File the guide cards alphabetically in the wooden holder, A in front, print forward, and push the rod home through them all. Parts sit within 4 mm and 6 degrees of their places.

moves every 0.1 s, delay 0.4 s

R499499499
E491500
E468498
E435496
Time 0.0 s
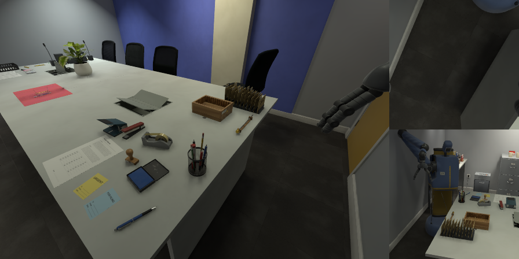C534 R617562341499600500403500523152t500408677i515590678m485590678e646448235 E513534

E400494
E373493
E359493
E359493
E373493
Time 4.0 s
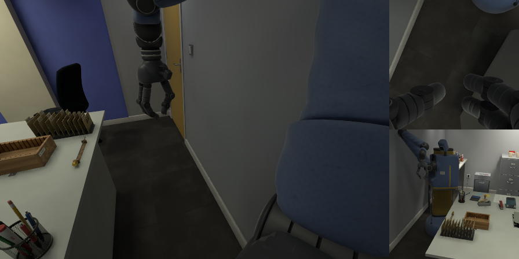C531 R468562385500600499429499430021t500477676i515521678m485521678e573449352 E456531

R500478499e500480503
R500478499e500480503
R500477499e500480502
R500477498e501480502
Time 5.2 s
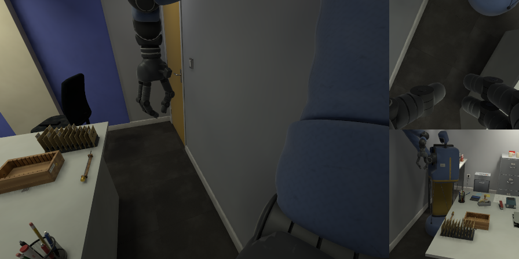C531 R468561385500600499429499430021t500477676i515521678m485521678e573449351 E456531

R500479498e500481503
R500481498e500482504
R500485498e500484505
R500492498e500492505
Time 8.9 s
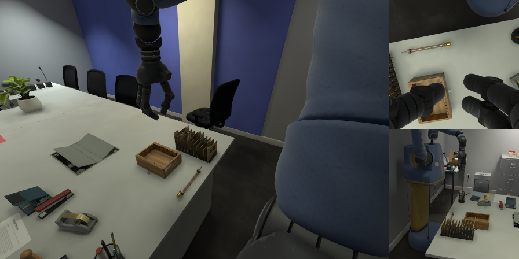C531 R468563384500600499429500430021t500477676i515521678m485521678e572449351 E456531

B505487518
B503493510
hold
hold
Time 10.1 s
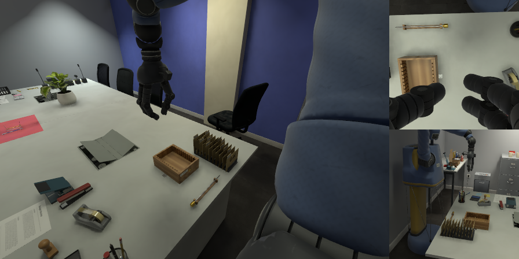C531 R469563386500600499432500427021t500478676i515521678m485521678e574451354 E456531

R528528539501469499500e511516512
R530529542501467499500e510516512
R530531543502466500500e509515511
R530531543502466500500e508514510
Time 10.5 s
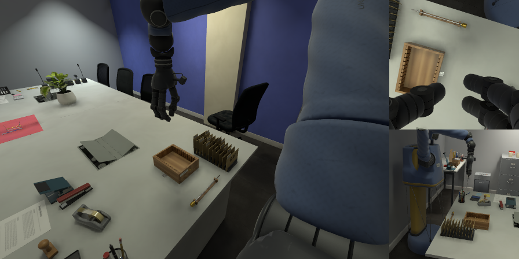C531 R477573398500600499463499407021t500478676i515521678m485521678e580461363 E456531

R531530543502466500500
R531530543502466499500
R530529542502467499500
R527527539502469500500
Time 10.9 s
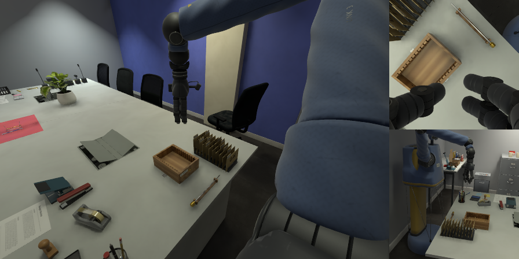C531 R490587417500600499510499401021t500478676i515521678m485521678e584468367 E456531

R525524535502472500500
R521519528502475500500
R515514521502479499500
R507506511501487499500
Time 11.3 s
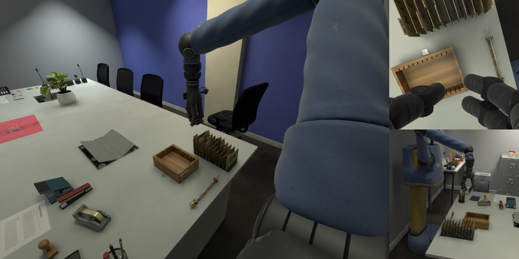C531 R502599435500600500554500416021t500478676i515521678m485521678e585472371 E456531

R502500502501495500500
hold
hold
hold
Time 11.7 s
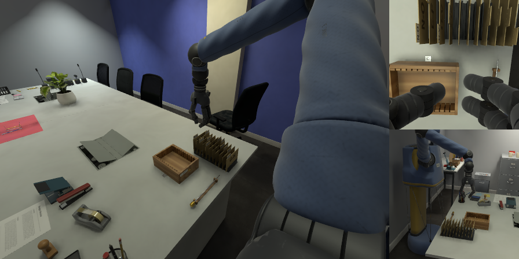C531 R508606444500600500576500436021t500478676i515521678m485521678e582473373 E456531

hold
R499498499
R499498499
hold
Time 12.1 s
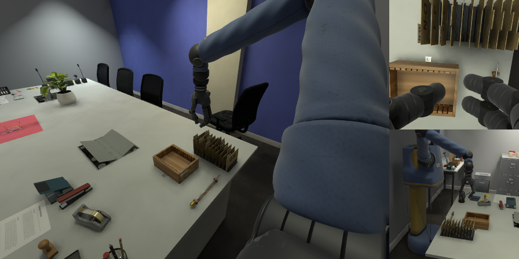C531 R508606444500600501577501436021t500478676i515521678m485521678e583474373 E456531

hold
R508502496
R519507492
R533513488499500499500
R544518486
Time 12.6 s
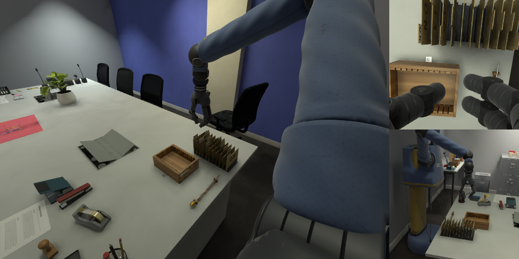C531 R508606444500600501577501436021t500478676i515521678m485521678e583473373 E456531

R548521485499500499500
R548521484499501499500
R547522484
R545525484499500499500
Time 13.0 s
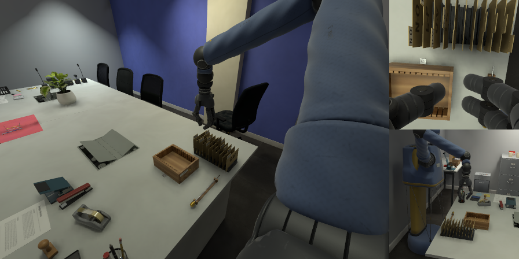C531 R518611441501600500577500436021t500478676i515521678m485521678e593477370 E456531

R541531485499500498500
R535537488499500498500
R525544491
R517547494499500499500
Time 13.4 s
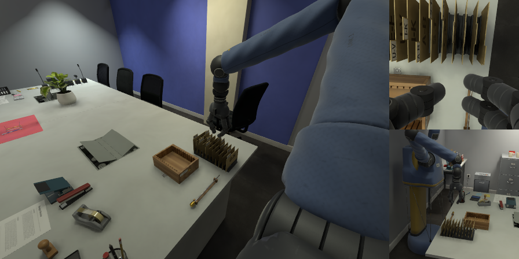C531 R537621436501600499576499435021t500478676i515521678m485521678e609483366 E456531

R509539496499501499500
R504526498
R501511498
hold
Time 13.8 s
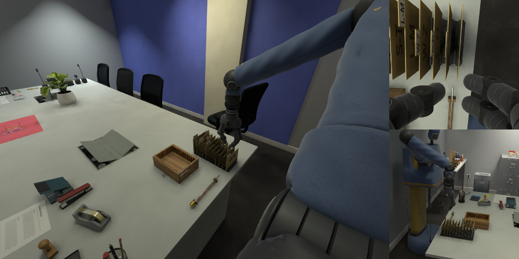C531 R550638432502600498577497436021t500478676i515521678m485521678e615492368 E456531

hold
hold
R499505499t500504500i500495500m500495500
R498511498t500505500
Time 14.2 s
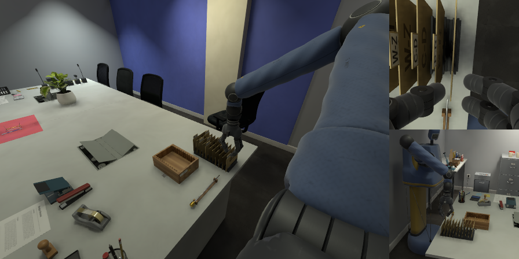C531 R552648431503600497576496435021t500478676i515521678m485521678e615497371 E456531

R499514498500499500500i500495500m500495500
R499511498t500505500i500494500m500494500
R500507498t500505500i500494500m500494500
R500503498i500494500m500494500
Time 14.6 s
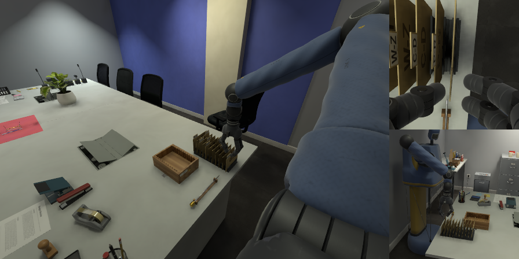C531 R552648431503600497576496435019t500478676i515520678m485520678e615497372 E456531

Rt500505500i500494500m500494500
R501499498t500505500i500495500m500495500
R501498498t500502500
Rt500510495i500492496m500492496
